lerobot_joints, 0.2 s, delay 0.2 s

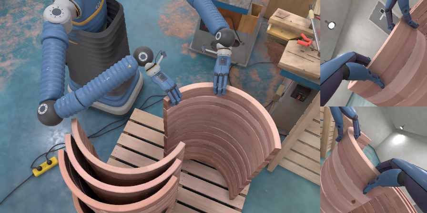R joints 86 67 -60 118 41 -90 66, 744 -448 953, 31 -15 -94, 85 -39 35, 30, tips 15 19 144, 23 66 142, 6 63 143, -10 63 138. L joints 96 0 -72 54 108 -42 -40, 919 -327 952, 23 -47 -86, -13 86 -50, 31, tips 15 -17 144, 23 -62 142, 6 -63 143, -10 -70 138. Torso joints 266. Camera 969 -1100 2172, -19 43 -88, 92 38 -1
{"right_j1.pos": 86.0, "right_j2.pos": 66.6, "right_j3.pos": -59.7, "right_j4.pos": 117.7, "right_j5.pos": 41.0, "right_j6.pos": -89.6, "right_j7.pos": 65.5, "right_grip.pos": 26, "right_thumb_x.pos": 14.9, "right_thumb_y.pos": 19.1, "right_thumb_z.pos": 144.4, "right_index_x.pos": 23.1, "right_index_y.pos": 66.2, "right_index_z.pos": 142.0, "right_middle_x.pos": 5.8, "right_middle_y.pos": 62.9, "right_middle_z.pos": 142.5, "right_ring_x.pos": -10.3, "right_ring_y.pos": 62.9, "right_ring_z.pos": 137.6, "left_j1.pos": 95.7, "left_j2.pos": 0.2, "left_j3.pos": -72.0, "left_j4.pos": 54.4, "left_j5.pos": 108.5, "left_j6.pos": -41.6, "left_j7.pos": -39.9, "left_grip.pos": 26, "left_thumb_x.pos": 14.6, "left_thumb_y.pos": -16.8, "left_thumb_z.pos": 144.4, "left_index_x.pos": 22.9, "left_index_y.pos": -61.7, "left_index_z.pos": 142.3, "left_middle_x.pos": 5.8, "left_middle_y.pos": -63.3, "left_middle_z.pos": 142.7, "left_ring_x.pos": -10.2, "left_ring_y.pos": -70.2, "left_ring_z.pos": 137.7, "t1.pos": 265.6}

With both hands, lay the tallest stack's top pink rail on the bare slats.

{"right_j1.pos": 86.0, "right_j2.pos": 66.6, "right_j3.pos": -59.7, "right_j4.pos": 117.7, "right_j5.pos": 41.0, "right_j6.pos": -89.6, "right_j7.pos": 65.5, "right_grip.pos": 8, "right_thumb_x.pos": 17.0, "right_thumb_y.pos": 53.8, "right_thumb_z.pos": 142.2, "right_index_x.pos": 21.1, "right_index_y.pos": 47.7, "right_index_z.pos": 136.2, "right_middle_x.pos": 5.8, "right_middle_y.pos": 52.5, "right_middle_z.pos": 138.1, "right_ring_x.pos": -10.3, "right_ring_y.pos": 57.0, "right_ring_z.pos": 136.0, "left_j1.pos": 95.7, "left_j2.pos": 0.2, "left_j3.pos": -72.0, "left_j4.pos": 54.4, "left_j5.pos": 108.5, "left_j6.pos": -41.6, "left_j7.pos": -39.9, "left_grip.pos": 10, "left_thumb_x.pos": 16.5, "left_thumb_y.pos": -49.7, "left_thumb_z.pos": 143.2, "left_index_x.pos": 20.8, "left_index_y.pos": -45.0, "left_index_z.pos": 136.1, "left_middle_x.pos": 5.8, "left_middle_y.pos": -53.1, "left_middle_z.pos": 139.0, "left_ring_x.pos": -10.2, "left_ring_y.pos": -65.8, "left_ring_z.pos": 136.6, "t1.pos": 265.7}
